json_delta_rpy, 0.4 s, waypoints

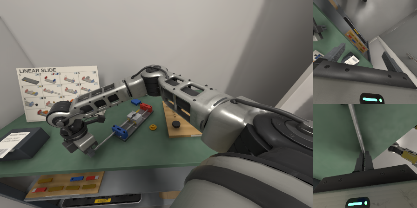R 450 -18 33, -1 0 -100, -96 -28 0, 4. L 420 262 301, 0 0 -100, 0 100 0, 110. Base. Head -43 36. Camera 104 -60 441, 59 -55 -59, -68 -73 0

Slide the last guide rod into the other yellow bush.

{"right": {"position": {"x": 9.0, "y": -31.0, "z": 0.1}, "rotation": {"roll": 0.1, "pitch": 0.0, "yaw": 0.0}, "grip": 0.06}, "base": {"forward": -0.1, "left": 0.0, "turn_left": 0.0}}
